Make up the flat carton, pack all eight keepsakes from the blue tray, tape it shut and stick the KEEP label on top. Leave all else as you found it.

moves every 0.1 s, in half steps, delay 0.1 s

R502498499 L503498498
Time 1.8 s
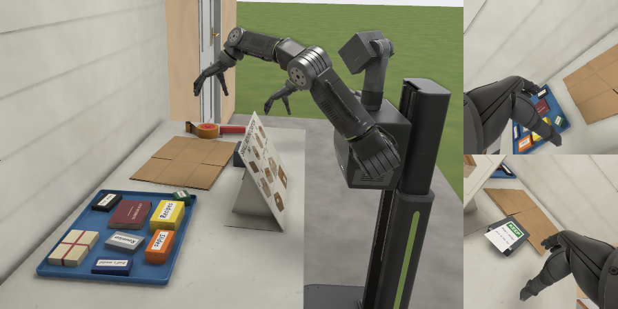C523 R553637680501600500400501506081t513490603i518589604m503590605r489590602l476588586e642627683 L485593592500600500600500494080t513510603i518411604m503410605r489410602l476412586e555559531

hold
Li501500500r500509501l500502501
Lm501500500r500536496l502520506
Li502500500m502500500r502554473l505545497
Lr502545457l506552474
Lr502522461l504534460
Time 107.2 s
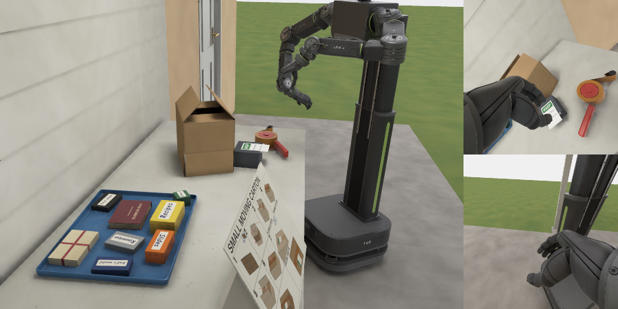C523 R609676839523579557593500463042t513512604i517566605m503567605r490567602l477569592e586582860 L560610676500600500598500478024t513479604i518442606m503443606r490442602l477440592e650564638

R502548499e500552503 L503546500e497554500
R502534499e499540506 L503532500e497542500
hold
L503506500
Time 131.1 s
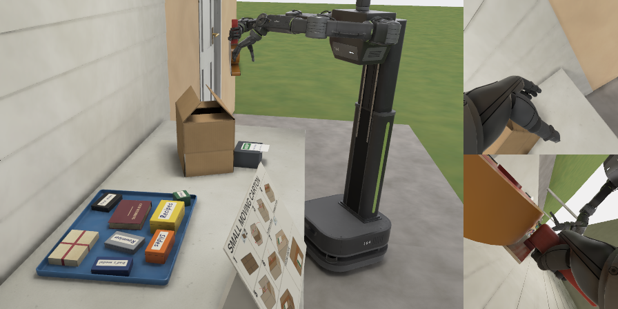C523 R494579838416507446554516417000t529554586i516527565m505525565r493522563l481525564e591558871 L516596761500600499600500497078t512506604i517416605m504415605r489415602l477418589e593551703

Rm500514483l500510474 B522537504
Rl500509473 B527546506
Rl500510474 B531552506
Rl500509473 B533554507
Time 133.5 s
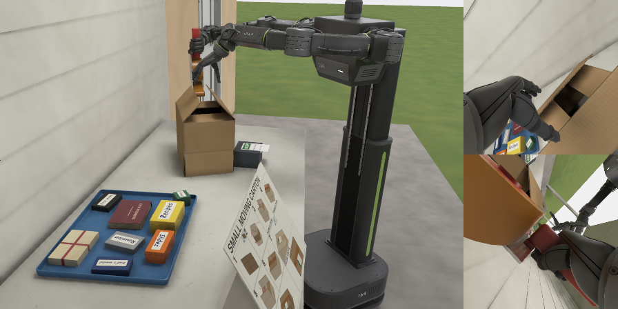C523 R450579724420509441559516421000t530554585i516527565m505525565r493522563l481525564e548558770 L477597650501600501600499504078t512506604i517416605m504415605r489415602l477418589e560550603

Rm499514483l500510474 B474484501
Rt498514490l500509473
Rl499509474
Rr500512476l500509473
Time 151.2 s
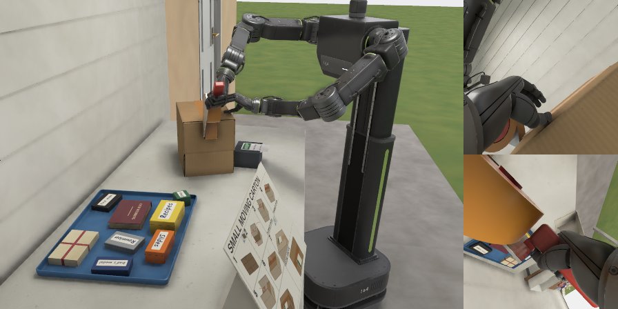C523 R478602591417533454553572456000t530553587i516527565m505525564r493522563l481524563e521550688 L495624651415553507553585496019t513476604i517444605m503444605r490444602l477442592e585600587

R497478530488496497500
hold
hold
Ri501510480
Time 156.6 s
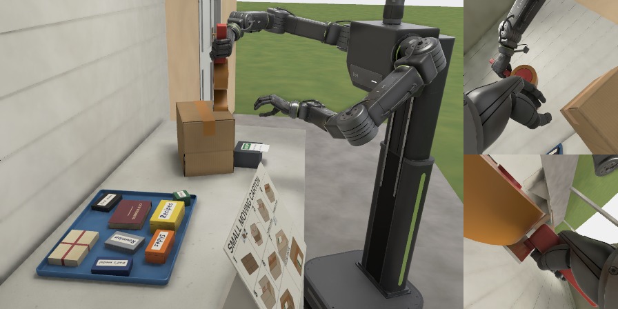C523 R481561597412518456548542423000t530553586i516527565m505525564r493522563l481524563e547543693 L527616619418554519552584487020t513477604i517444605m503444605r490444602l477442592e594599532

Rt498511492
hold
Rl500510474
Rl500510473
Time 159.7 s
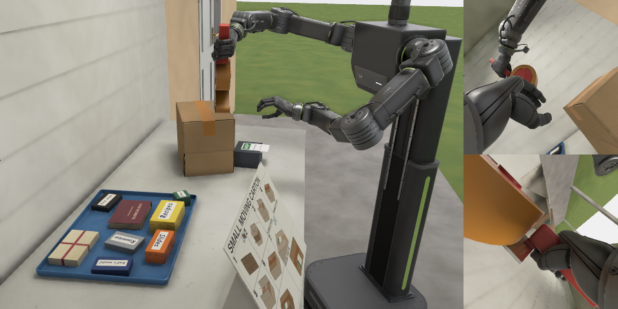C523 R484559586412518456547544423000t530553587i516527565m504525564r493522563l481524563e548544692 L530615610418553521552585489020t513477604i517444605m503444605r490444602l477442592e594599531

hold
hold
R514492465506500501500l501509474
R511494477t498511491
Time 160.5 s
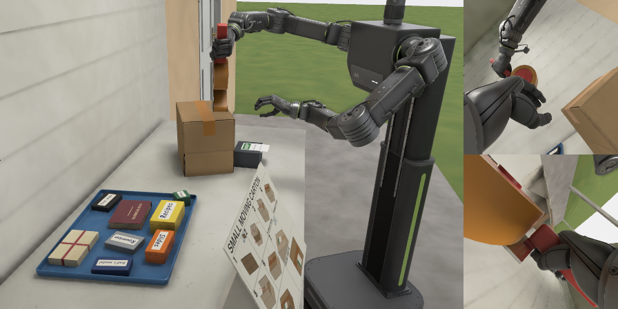C523 R482560594412517455547542423000t530553586i516527565m505525564r493522563l482525563e548544693 L528616616418553520552585487020t513477604i517444605m503444605r490444602l477442592e594599531

Rr498512477l500508474
R507498493500500500500
hold
Rt497511493
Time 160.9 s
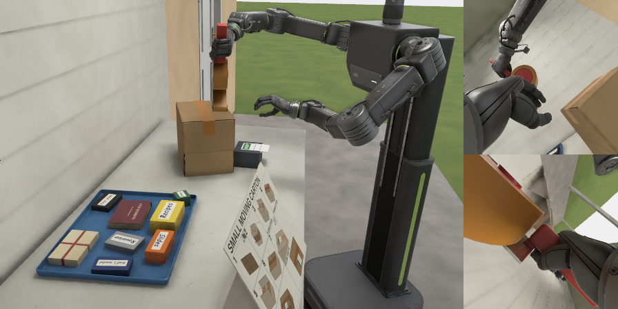C523 R482560593412517455547542423000t530553586i516527565m505525564r493522563l481524563e548544693 L528616615418553520552585488020t513477604i517444605m503444605r490444602l477442592e594599531

R504496502
R504496499
Rr499512477
Rt498511492
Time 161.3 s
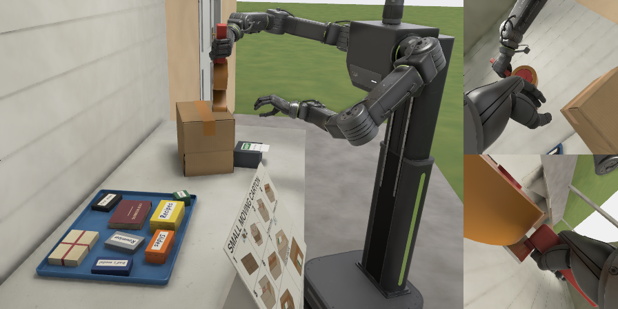C523 R482560594412516455547541422000t530553587i516527565m505525564r493522563l481525563e548544693 L528616616418553520552585487020t513477604i517444605m503444605r490444602l477442592e594599531

Ri501510479
hold
R507502500504500499500 L504494499t500505500i500495500m500495500r500495500l500495500
R510516497506498495500r500512477 L503482498496502498500t500511500i500489500m500489500r500490500l500490500
R518540497511492492500 L505460494493504493500r500490500l500490500
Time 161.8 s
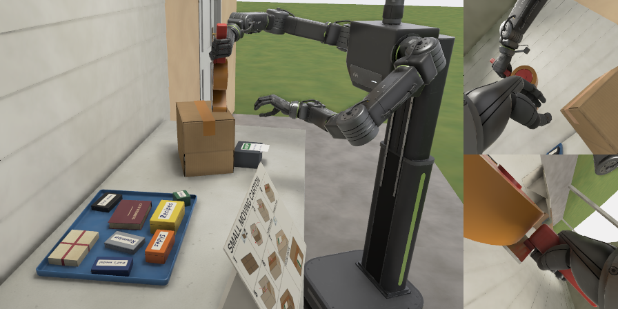C523 R482560594412517455547542423000t530553587i516527565m505525564r493522563l481524563e547544693 L528616616418554520552584487025t513479604i517442605m503442606r490441602l477440592e594599531

R530576493517486486500 L506430491485508486500e477440472
R543606494520478480500 L508408487477512482500e469412463
R555626495521474475500 L511396487471514477500e463390463
R564632496521470470500t498511491 L514394485468516473500e468378462
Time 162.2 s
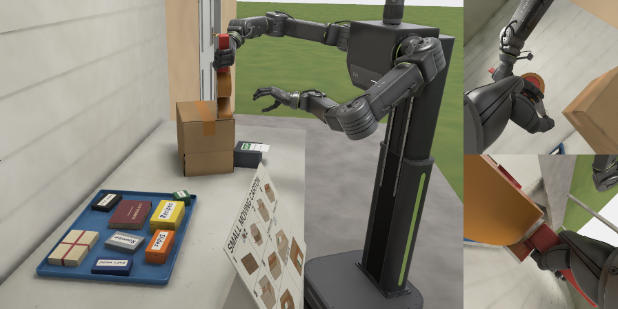C523 R486574593418527450557544430000t530553587i516527565m505525564r493522563l481524563e547550693 L529605614423561518558579477042t513488604i517433605m503433606r489433602l477431592e590587526

R575630498518468470500l501508473 L514398485467516472500e472370468
R582626498514466468500l501509474 L516406484465518471500e480362472
R589622500509466469500t498511492i501510480 L516416484463518470500e488360479
R594618501503466466500l501508473 L517426483462520468500
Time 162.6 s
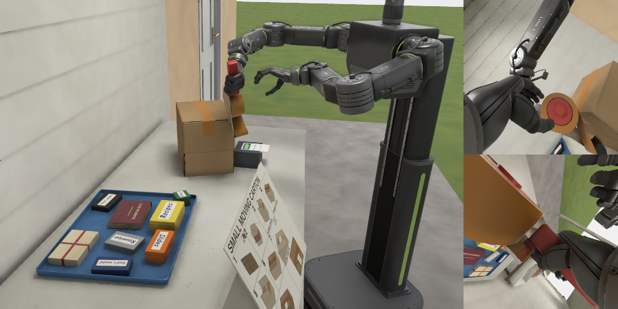C523 R496594592431542441573540444000t530554586i516527565m505525564r493522563l481525563e546558693 L530591612434574512565565461042t513488604i517433605m503433605r489433602l477431592e586571522

R598612503495466466500r499512476l500508474 L516438481461520466500
R600602505488468467500 L516454481460520465500
R597592504482474468500 L516472481459520463500
R591582506479480471500 L516490484459520463500
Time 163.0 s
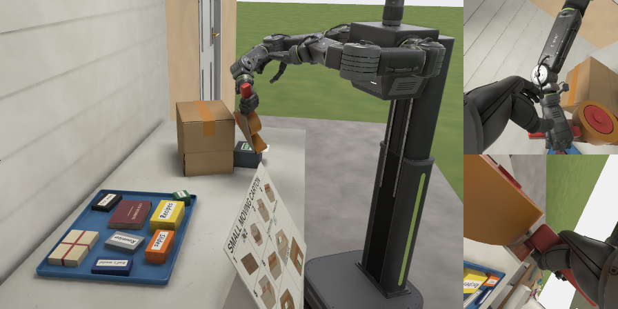C523 R515615592455551427589521460000t530553586i516527565m505525564r493522563l481524563e550575695 L533581608451587499569538439042t513488604i517433605m503433606r490433602l477431592e587546520

R580570504476488473500t498511493 L516510484460520465500
R565558505476494478500m500514483 L514522485462520468500e495454524
R548540505481500484500 L511524487471516474500
R530524503489502491500 L509520491480510482500
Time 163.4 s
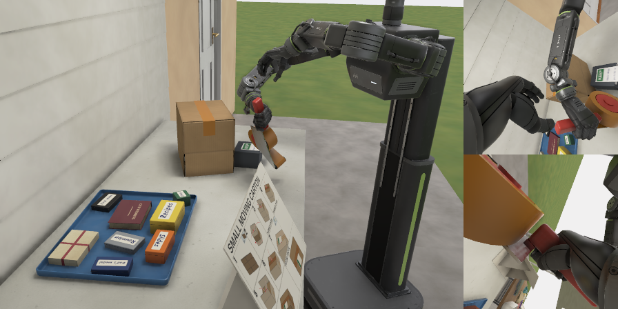C523 R527627592467545417594503465000t530553587i516527565m505525564r493522563l481524563e555587698 L535582605468593483566509425042t513488604i517433605m503433606r490433602l477431592e587537524

R517512503
R508504501499500498500
hold
Rl501508473
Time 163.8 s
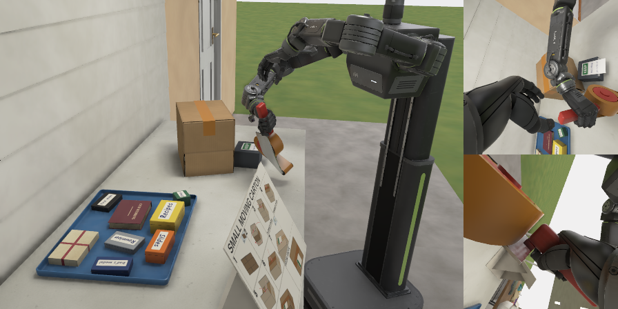C523 R530630593468542415593499464000t530553587i516527565m505525564r493522563l481524563e557589699 L536584604473594478564500423042t513488604i517433605m503433605r490433602l477431592e586536525

Rr498512477l501508474
Rt498511491 L503500498
R503506498503500500500 L502516496
R502518496504500502500 L499540496
R501532494i502510480r499512477 L497564492
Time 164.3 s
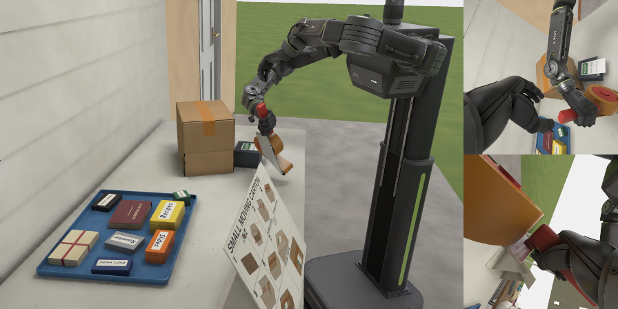C523 R530630593468542415593499464000t530553586i516527565m505525564r493522563l481525563e557590698 L536586604473594477564500423042t513488604i517433605m503433606r490433602l477431592e586538524

R499540496505502504500 L494580492
R502540496 L493590490
R500536497505502504500 L495592489t500498500i500501500m500502500r500502500e492552499
R503524498 L496588491t500494500i500502500l500502500
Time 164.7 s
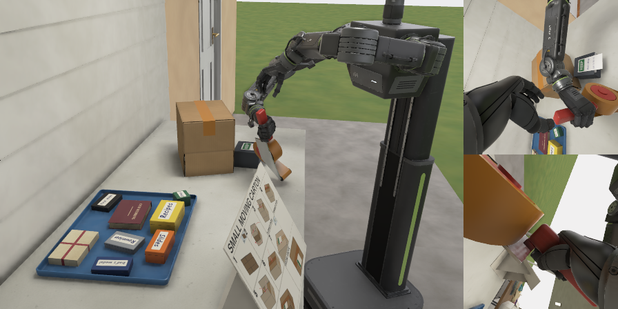C523 R529637592467542416593501464000t530553586i516527565m505525564r493522563l481525563e558593696 L534599603473594477564500423042t513488604i517433605m503433606r490433602l477431592e584546524

Rt497511493i501510480r499512477 L493578490t500498500i500501500r500501500l500500499
Rl500508474 L492568489t500494500i500503500m500502500r500501500l500502500
L491560487t500501500i500501500m500501500
L491552487l500501500
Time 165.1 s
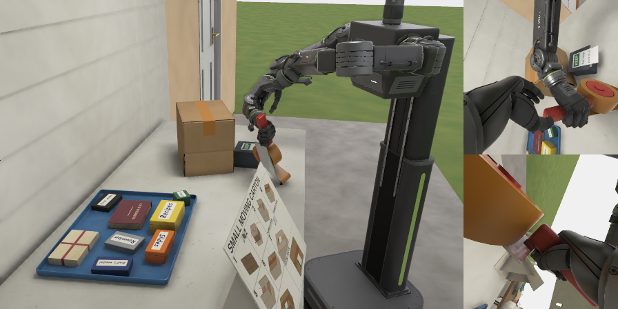C523 R529639592466543416593502463000t530553587i516527565m505525564r493522563l481525563e558594696 L533612601473594477564500423035t513484604i517435605m503436605r490435602l477433592e583554524

Rt498511492r500512477 L491546487m500499500
L494532492
Rl501509474
hold
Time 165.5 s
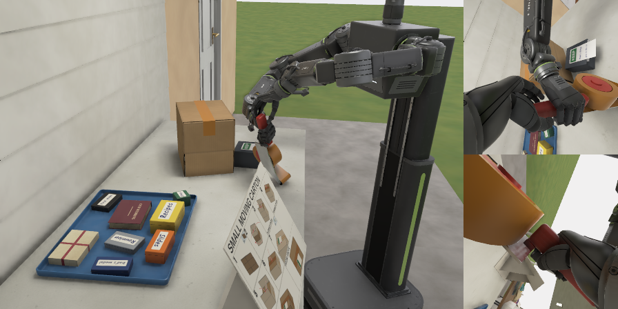C523 R529639592466543416593502463000t530553587i516527565m505525564r493522563l481524563e558593696 L531619599473594478564500423037t513486604i517436605m503435605r490435602l477433592e584558524

Lt500499500i500501500m500502500r500502500l500502500
Lt500495500i500505500m500505500r500505500l500506500
Lm500505500r500505500
Rl500508473 Li500505500m500506500r500505500l500506500
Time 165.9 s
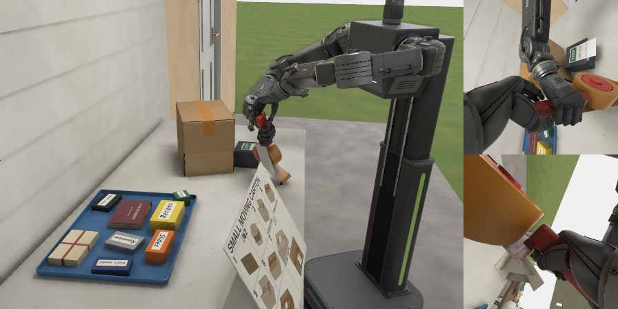C523 R529639592466543416593502463000t530553587i516527565m505525564r493522563l482525563e558593696 L531620599473594478564500423032t513483604i517438605m503438606r490438602l477437592e584558524

Rr499512477l500508474 Lt500496500i500505500m500506500r500505500l500505500
Li500505500m500506500r500505500l500505500
Lt500497500i500505500m500506500r500505500l500505500
Lt500496500i500505500m500501499r500505500l500505500
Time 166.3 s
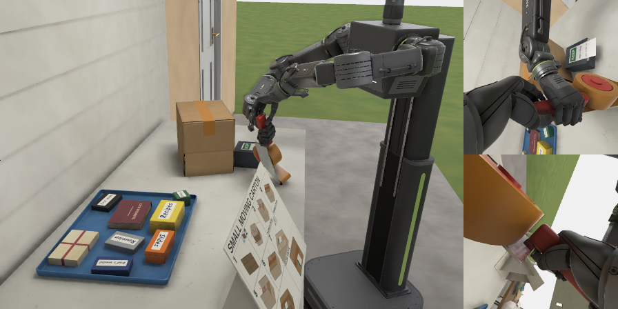C523 R529639592466543416593502463000t530553587i516527565m505525564r493522563l481525563e558594696 L531620600473594478564500423022t513479604i517444605m503444606r490444602l476443592e584558524

Lt500496500i501500500m500500499r500505500l500505500
Rt498511491 L503500498t500501500i500501500m500502499r500501500l501505500
Lt501489497i500507498m500505499r500503499
Lt502475491i499515495m501509498r500505498
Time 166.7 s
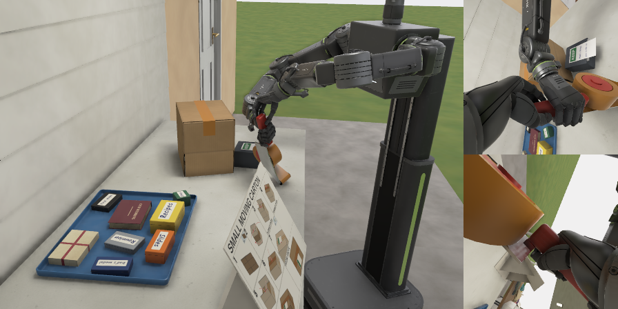C523 R529639592466543416593503463000t530553586i516527565m505525564r493522563l481525563e558593696 L531620600473594478564500423020t513478605i518445606m503445605r489446603l477449592e584558524

Rt498511492 Lt504464482i499521491m501512495r501506498
Lt504466483r501506498
Lt504466483i499520492m500512495l500502500
Rr498512476 L503498498500498500500
hold
Rt498511493
hold
Rt499501500i501504494m500508490r499508488l500505485
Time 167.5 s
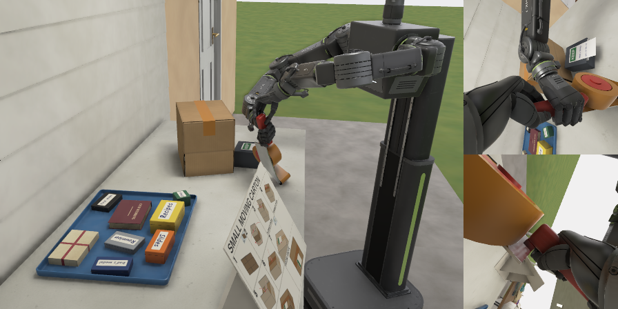C523 R529639592466543416593503464000t530553587i516527565m505525564r493522563l481525563e558593695 L531620599473594477564500423016t513475604i515447605m503447605r490447602l476451592e584558524

R504496502500502500500t499493507i501503507m500506497r499507491
Rt495474517i501515531m500513519r499506506l501503493
Rt487451517i503544540m499533535r498525531l500508514
Rt486449510i503555531m498558536r497552538l496533527 Li502521491
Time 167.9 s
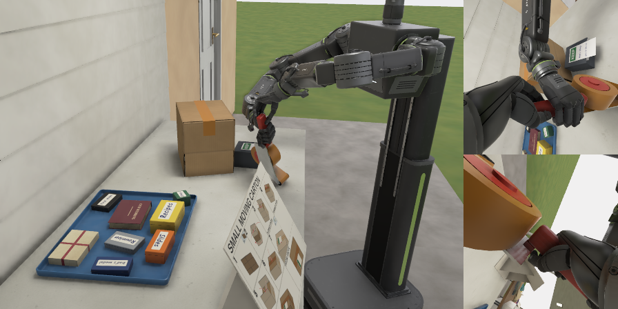C523 R529639592466543416593502463000t526530603i517541596m505536583r491528574l480529569e558593696 L531620599473594477564500423015t514475604i515446605m502447605r490448602l476452592e584558524

Rt488460500i501542510m499551522r498560529l494551521
R502500499t492479496i499522498l497552507
R502500499i498511497m500513499l504532495
Ri499507498r500507498l502513495
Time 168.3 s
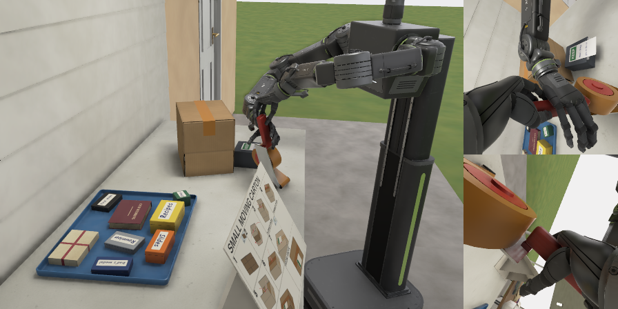C523 R529639592465543417593503463081t513491603i518586605m503587605r489587603l474583588e558593696 L530620599473593477565500424015t515476604i524447605m503447605r490447602l477452592e583558524

Rl502505497
R506496508m500501500
R512488526
R521480546499498498500
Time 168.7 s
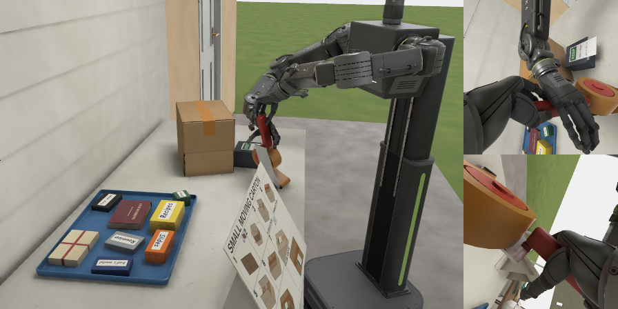C523 R530639593465543417593503463081t512490603i518589604m503590605r489590602l477586587e558593697 L530620599473593477565500424016t515476604i524448605m503447605r490447602l477452592e583558524

R528472566
R535464579
R538458591
R539456588 L497502490503496498500t501465483i493521491m501512495
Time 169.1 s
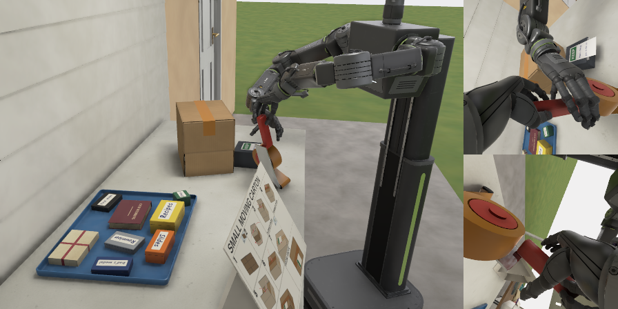C523 R534633606466543416593502463081t512490603i518589604m503590605r489590602l477587586e563588709 L531620599473593477564500424016t515476604i524448605m503447605r490447602l477452592e583558524

R533462573 L485508472510490490500
R525472548 L471520447518480484500
R515486524 L460532420525472477500t502467483i503521491m501513493e524512465
L457542403531466475500
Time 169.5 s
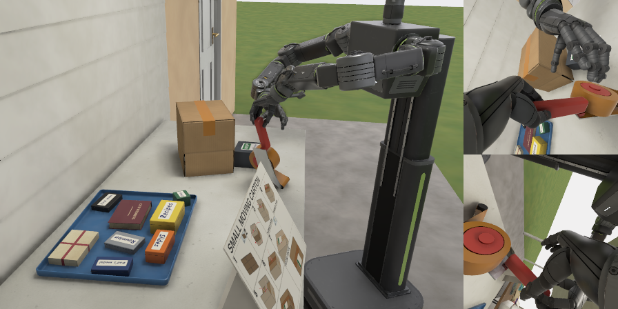C523 R539628616466543416593502463081t512490603i518589604m503590605r489590602l477587586e569583718 L527623593483597482571500430015t514474604i513446605m503447606r490447602l476452592e586560520

L462548392533464474500
L474554388534462475500
L488558388536462479500t501469484i504523491m501514493r501506498
L502564390536462481500
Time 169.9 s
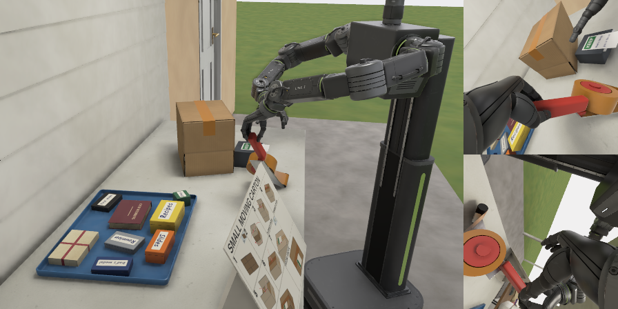C523 R539628616466543416593502463081t512490603i518589604m503590605r489590602l477587586e569583719 L522632576500600500584500446015t514474603i514445606m502447606r490447602l476452592e592564513

L513568392535462484500
L523572395534462485500e557544459
L532576401535464487500e564546462
L542578408535464490500t499468485i498523490m502514493e564550466
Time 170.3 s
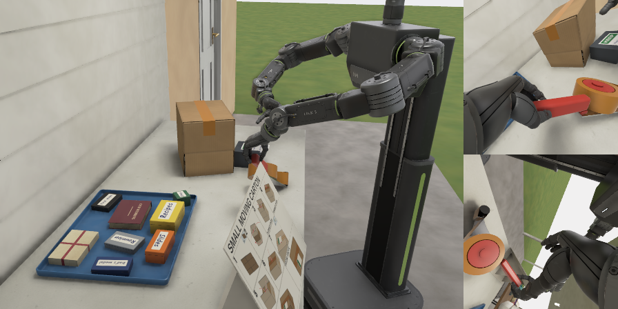C523 R539628616466543416593502463081t512490603i518589604m503590605r489590602l477587586e569582719 L525644559508597521594500465015t515474603i519446606m502447606r490447602l477452592e602572505

L551582417536464491500e569558470
L560584422535464494500e575562473
L565586429535466494500
L564588439535468497500
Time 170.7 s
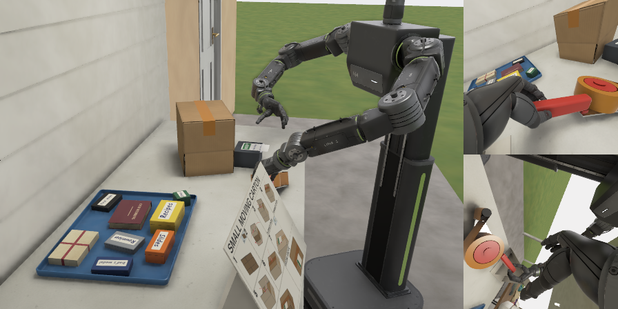C523 R539628616466543416593502463081t512490603i518589604m503590605r489590602l477587586e569582718 L534658547507590543599500484015t515475604i519446606m504447606r490447603l477452592e614582501

L557590446535472497500
L549588455536478499500
L537584463534484500500
L528572475528488502500
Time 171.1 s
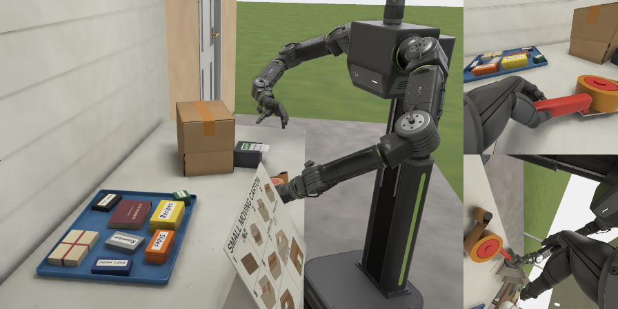C523 R539628616466543416593502463081t512490603i518589604m503590605r489590602l477587586e569582718 L541672539502579561600499498015t515475604i519447606m504447606r490447603l477452592e626598504

L518554484518492502500
L510534493510496503500t500466483i497520491
L503518498
Li499518492m500513494
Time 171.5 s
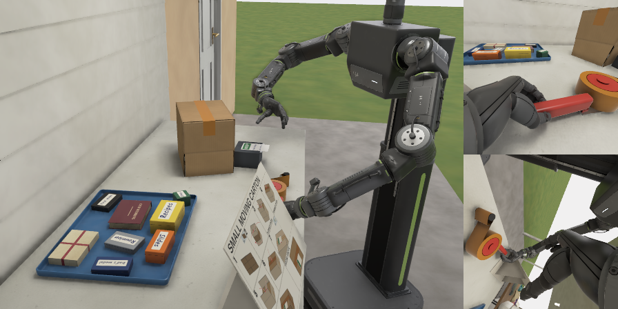C523 R539628616466543416593502463081t512490603i518589604m503590605r489590602l477587586e569582718 L543679538499573568600500500016t511477604i513449605m504448605r490447603l477452592e628606510

L503502500
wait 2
L501502502499500498500
hold
R501498502 Lt504465483i502517493
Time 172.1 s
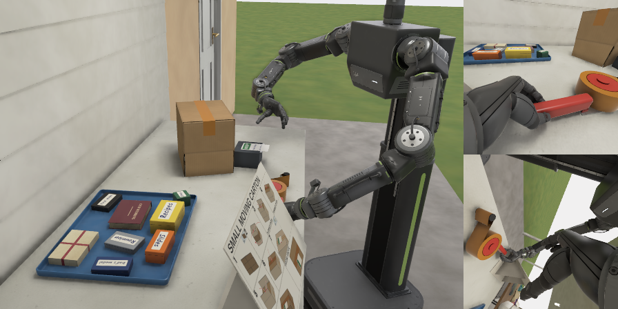C523 R539628616466543416593502463081t512490603i518589604m503590605r489590602l477587586e569583718 L543679538499573568600500501016t511477604i515448605m504448605r490447603l477452592e628606510

R500498503 L503500500
hold
hold
hold
